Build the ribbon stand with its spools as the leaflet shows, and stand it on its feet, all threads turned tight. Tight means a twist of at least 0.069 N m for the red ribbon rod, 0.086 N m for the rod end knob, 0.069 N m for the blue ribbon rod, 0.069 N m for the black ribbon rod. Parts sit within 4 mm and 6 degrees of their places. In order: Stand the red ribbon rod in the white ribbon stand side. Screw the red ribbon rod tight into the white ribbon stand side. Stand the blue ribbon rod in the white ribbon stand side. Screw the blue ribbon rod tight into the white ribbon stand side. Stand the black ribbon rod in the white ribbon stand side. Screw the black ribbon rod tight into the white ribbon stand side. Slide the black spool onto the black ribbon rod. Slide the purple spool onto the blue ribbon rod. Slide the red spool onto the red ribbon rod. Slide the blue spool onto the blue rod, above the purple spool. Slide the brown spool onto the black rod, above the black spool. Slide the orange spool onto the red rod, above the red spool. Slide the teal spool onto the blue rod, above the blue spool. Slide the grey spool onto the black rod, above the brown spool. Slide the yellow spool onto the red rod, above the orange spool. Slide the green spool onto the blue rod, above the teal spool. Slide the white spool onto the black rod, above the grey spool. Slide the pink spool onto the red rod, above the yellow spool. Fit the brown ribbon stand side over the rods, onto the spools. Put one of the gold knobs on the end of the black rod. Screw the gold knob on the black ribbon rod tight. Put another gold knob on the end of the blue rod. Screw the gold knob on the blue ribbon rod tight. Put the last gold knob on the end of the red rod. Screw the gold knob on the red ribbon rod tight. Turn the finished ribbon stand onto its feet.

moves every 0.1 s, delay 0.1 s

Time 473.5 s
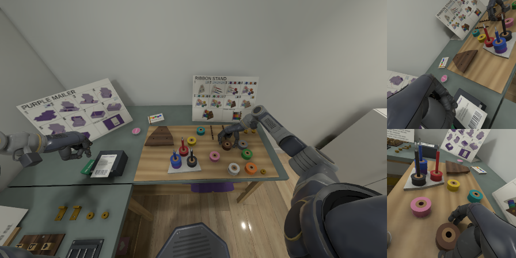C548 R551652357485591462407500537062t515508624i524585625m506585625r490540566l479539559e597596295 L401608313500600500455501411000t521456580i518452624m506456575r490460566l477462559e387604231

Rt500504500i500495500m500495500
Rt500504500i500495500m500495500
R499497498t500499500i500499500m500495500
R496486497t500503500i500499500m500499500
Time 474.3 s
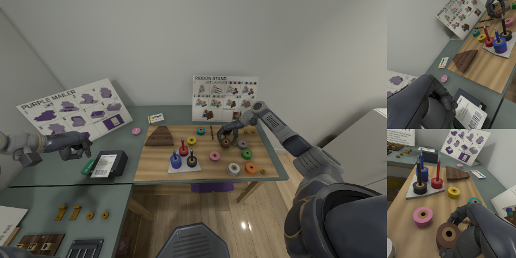C548 R546642354485592462407500537048t515515624i524578626m506578625r490541565l479539558e600594293 L401608313500600500455500411000t521456580i518452624m506456575r490460566l477462559e387604231

R454462474r500500497e502494502
R455462474m500493499l500500498e499492506
R455461474r500500497l500500498e496490510
R455461474e493488514
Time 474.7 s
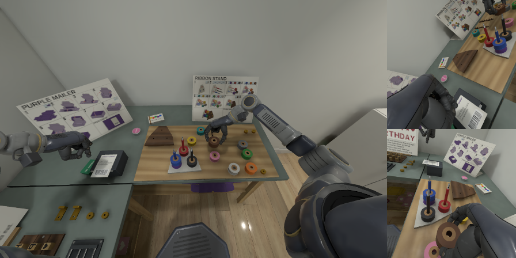C548 R526625344486592463407501537047t515515624i524577625m506577625r491540561l479540555e602591293 L401608313500600500455500411000t521456580i518452624m506456575r490460566l477462559e387604231

R456462475t500512499r500500497l500501498e491485517
R458470476e488487517
R464481479e487491515
R479500487t501512499r499501499l500501499e491501507
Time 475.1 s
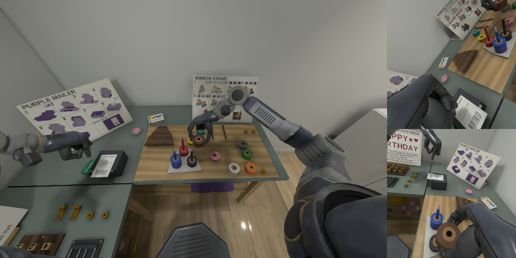C548 R506610333486592463407501537047t515515624i524577625m506577625r491540558l479540552e598585300 L401608313501600500455500411000t521456580i518452624m506456575r490460566l477462559e387604231

R493515495500500501500e497508499
R500513499e499508497
Rr500501499l500501499
R501500499
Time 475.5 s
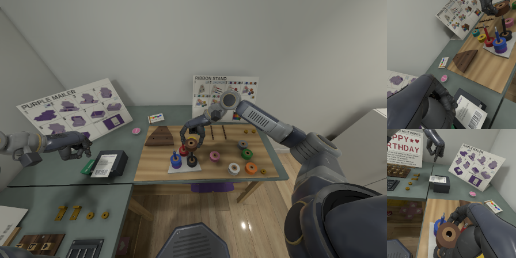C548 R500612330485591462407500537047t515515624i524577625m506577625r490541557l478541552e596586301 L401608313501600500455501411000t521456580i518452624m506456575r490460566l477462559e387604231

hold
R501501499r500502499
R502507499
R502513499
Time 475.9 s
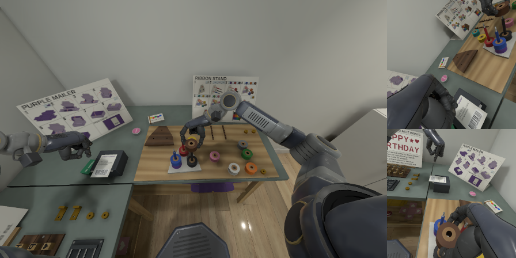C548 R500613330485591462407500537047t515515624i524577625m506577625r490543556l478542551e596587301 L401608313501600500455501411000t521456580i518452624m506456575r490460566l477462559e387604231

R502515499
R501514500
R501512499
R501510499
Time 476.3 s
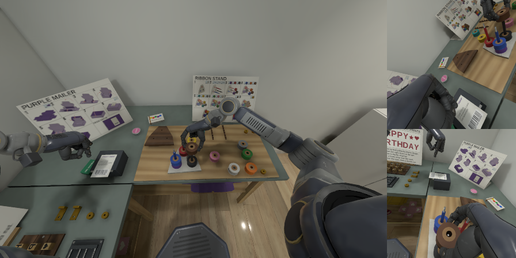C548 R501620330485591462407500537047t515515624i524577625m506577625r490543556l478542551e596590299 L401608313501600500455501411000t521456580i518452624m506456575r490460566l477462559e387604231

hold
hold
hold
R500513499e500504498
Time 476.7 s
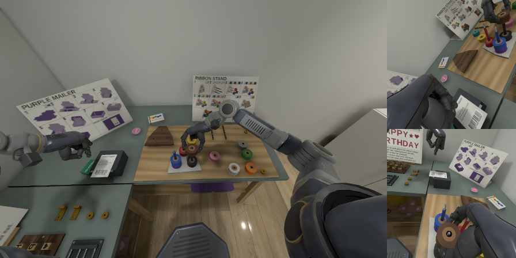C548 R501622330485591462407500537047t515515624i524577625m506577625r490543556l478542551e596592299 L401608313501600500455501411000t521456580i518452624m506456575r490460566l477462559e387604231

R500528499e499511494
R501537499e497517491
R501538499e496518491
R501529499e497513493
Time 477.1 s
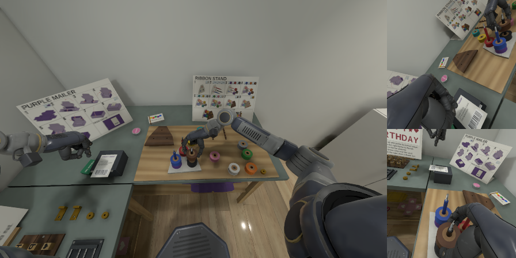C548 R501632330485591462407500537047t515515624i524577625m506577625r490543556l478542551e595596296 L401608313501600500455501411000t521456580i518452624m506456575r490460566l477462559e387604231

R501518499
R501508499
hold
hold
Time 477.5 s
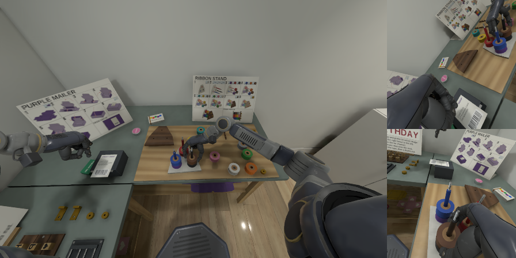C548 R501641330485591462407500537047t515515624i524577625m506577625r490543556l478542551e594600294 L401608313501600500455501411000t521456580i518452624m506456575r490460566l477462559e387604231

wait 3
Rt502512498i499494499
R501500500
hold
hold
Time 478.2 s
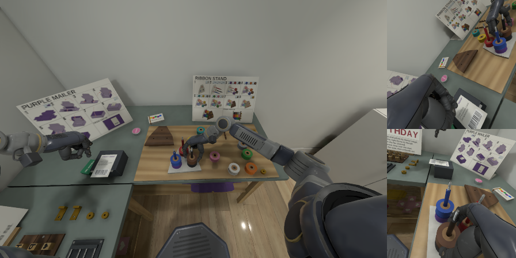C548 R501641330485591462407500537047t516515624i524577625m506577625r490543556l478542551e594600294 L401608313501600500455501411000t521456580i518452624m506456575r490460566l477462559e387604231

R501499499t500509499i499495500m500495499
R501499499500501500500t500503500i500498500m500498500
Rt500499500i500501500m500501500
R501497499500499500500t500498500i500502500m500502500
R501486499t500497500i500503500m500504500
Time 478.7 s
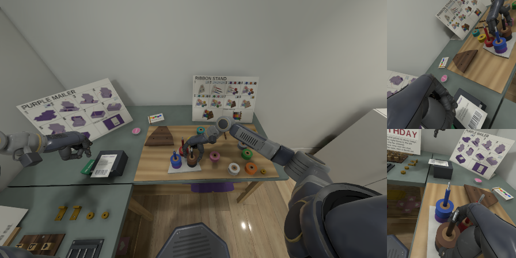C548 R501641330485591462407500538049t516514624i524578625m506578626r490543556l478542551e594600294 L401608313501600500455501411000t521456580i518452624m506456575r490460566l477462559e387604231

R501472499t500496500i500504500m500504500
R503456498500501500500t499495500i500505500m500506500r500498504l500498504e506480509
R509446498t499497500r500499503l500499503e511474508
R527454496500503500500r500498507l501498506e521480494
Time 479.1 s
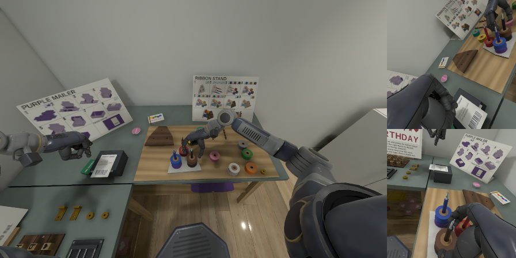C548 R501630330485591462407500538058t516510624i524583625m506583626r490543557l478542551e596595296 L401608313501600500455500411000t521456580i518452624m506456575r490460566l477462559e387604231

R545470494500506500500r500499504l500500503e530491476
R557491493500507500500r500500504l500500503e532503461
R562507492499508500500r500500502l500500502e529511452
R562515491499508500500r500500502e524513448
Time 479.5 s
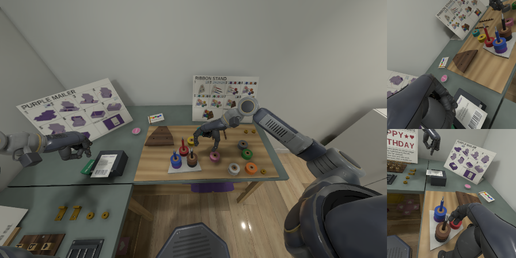C548 R515616329483592464410500543062t516508624i524585625m506586626r490541562l478540556e608591287 L401608313501600500455501411000t521456580i518452624m506456575r490460566l477462559e387604231

R561517492499508500500r500500502e518512449
R561517492500508500500r500500502l500500501e513510452
R561517492500507500500r500499501e509507455
R561516492500507500500r500499501e505505460
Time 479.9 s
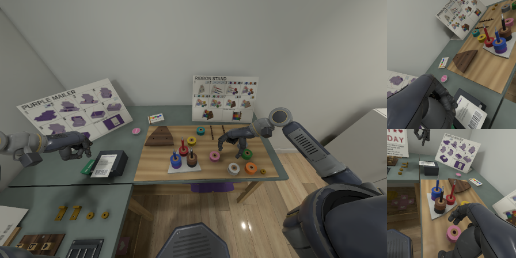C548 R545623325477591467417500556062t516508624i524585625m506586626r490541565l478540558e616596264 L401608313501600500455501411000t521456580i518452624m506456575r490460566l477462559e387604231

R559517492500508499500l501499501e503503466
R550520493499506499500
R537523495499504500500
R520524497500503500500
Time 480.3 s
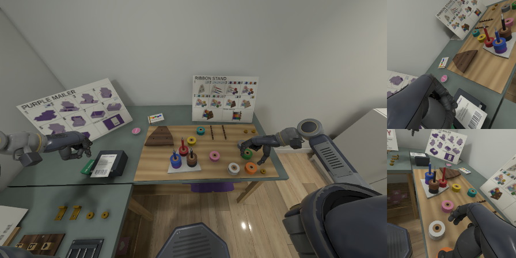C548 R570631322473591469424500565062t516508624i524585625m506586626r490540566l479539560e617598248 L401608313500600500455501411000t521456580i518452624m506456575r490460566l477462559e387604231

R507522498
R501513499
hold
hold
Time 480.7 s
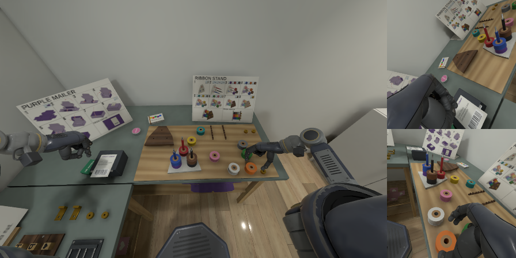C548 R575640321472591470426499567062t516508624i524585625m506586626r490540566l479539560e614602245 L401608313500600500455500411000t521456580i518452624m506456575r490460566l477462559e387604231

hold
R499511500
R499523501e496505501
R499526500
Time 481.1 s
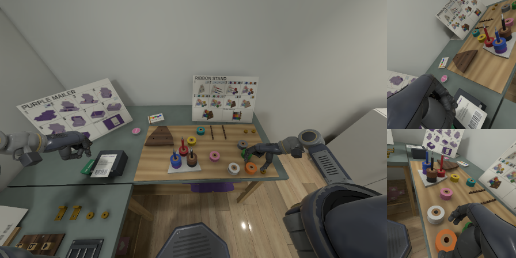C548 R575642321473591470426500567062t516508624i524585625m506586626r490540566l479539560e614603245 L401608313500600500455500411000t521456580i518452624m506456575r490460566l477462559e387604231

R500522499
R500512499
hold
hold
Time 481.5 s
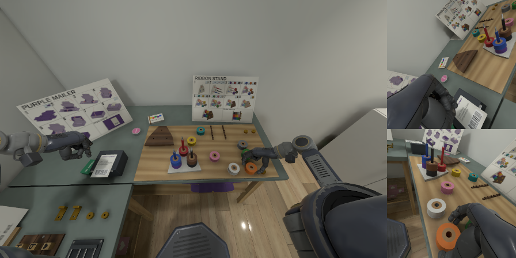C548 R575651322472591470426500567062t516508624i524585625m506586626r490540566l479539560e612606245 L401608313500600500455500411000t521456580i518452624m506456575r490460566l477462559e387604231

R500499499500500499500t499505500i500496500m500496500
Rt499506500i500495500m500495500
Ri500495500m500495500
Rt500504500i500495500m500494500
Rt500504500i500495500m500494500
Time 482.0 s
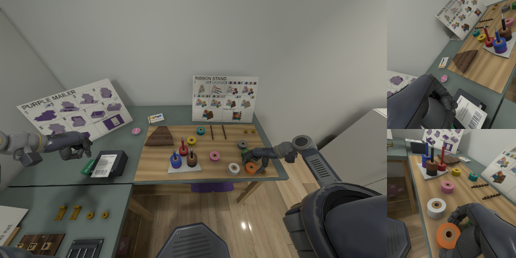C548 R575651322473591470426500567053t515513624i524580625m506581626r490540566l479539560e612606245 L401608313500600500455500411000t521456580i518452624m506456575r490460566l477462559e387604231

R500498500t500499500i500498500m500494500
R500487500t500502500m500499499
R496474500t501508500i499498500m500498499r500500498l500500499
R480468504t501514498i499495499m500497498r500500497l500500497e506491508
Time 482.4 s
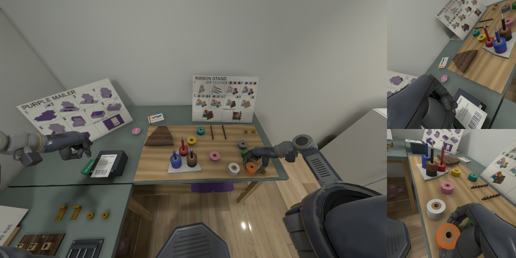C548 R575649322473591470426500567050t515512624i524578625m506577626r490540566l479539560e613605245 L401608313500600500455500411000t521456580i518452624m506456575r490460566l477462559e387604231

R462468510m500495499l501500497e505492517
R450472513t501512498i499493499m500493499r500500497e502494526
R446476514t500511499r500500497l501501497e500496531
R444478514e497495536
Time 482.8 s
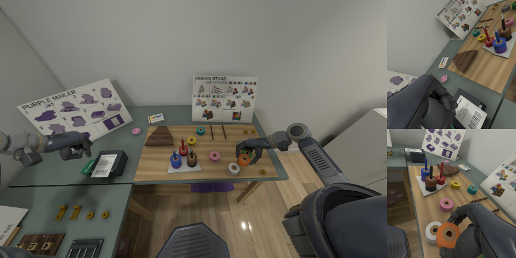C548 R561636326474591469425501567048t515515624i524578625m506578625r490540563l479539557e615602253 L401608313500600500455500411000t521456580i518452624m506456575r490460566l477462559e387604231

R444479514t500512499r500500497l500500498e494493540
R445479514r500500497l500500498e491491543
R445479514e488489545
R445478514e484487547
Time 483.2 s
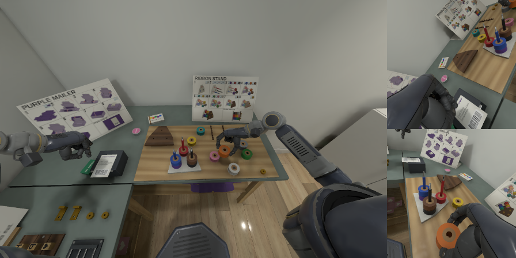C548 R536627333474591469425501566048t515514624i524577625m506577626r491540560l479540554e612598270 L401608313500600500455500411000t521456580i518452624m506456575r490460566l477462559e387604231

R445478515r499501498l500501498e479485548
R444479515e474483547
R445479514e469482545
R447479513i500494499r500502499l500501499e467481541
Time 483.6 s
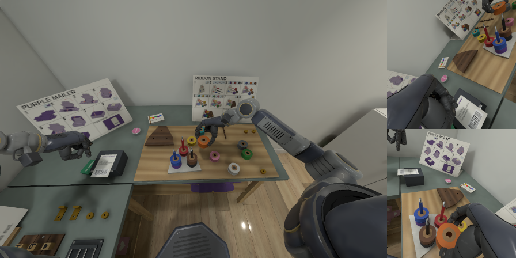C548 R511617340474591469425501566048t515514624i524577625m506577626r490540557l479541552e604591292 L401608313500600500455500411000t521456580i518452624m506456575r490460566l477462559e387604231

R451482513e466483535
R466494509
R483505504
R495506501
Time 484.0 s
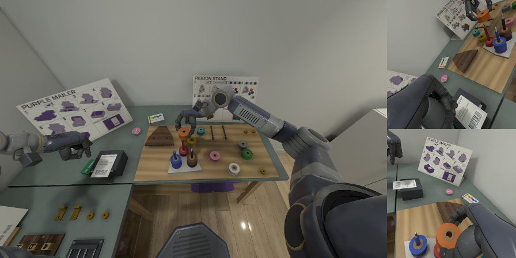C548 R491611345474591469425501566047t515514624i524577625m506577626r490542556l478542551e590584306 L401608313501600500455500411000t521456580i518452624m506456575r490460566l477462559e387604231

hold
R502500499
hold
hold
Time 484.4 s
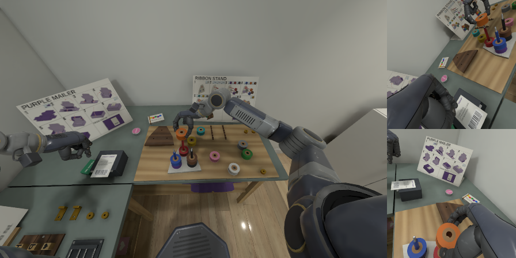C548 R489612346473591469425500567047t515514624i524577625m506577626r490542556l478542551e589585307 L401608313500600500455501411000t521456580i518452624m506456575r490460566l477462559e387604231

hold
R502507499
R502514499
R502516499
